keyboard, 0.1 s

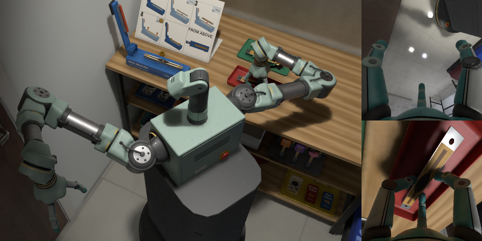R 372 1377 1231, 9 100 4, -50 8 -86, 46, tips 0 -20 146, 31 19 147, -31 19 146. L -365 1136 519, 0 100 0, 82 0 57, 142, tips 0 82 147, 71 -41 147, -71 -41 147. Camera 2187, 1 80 59, 100 -1 0

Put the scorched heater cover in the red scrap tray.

R> f1 x15
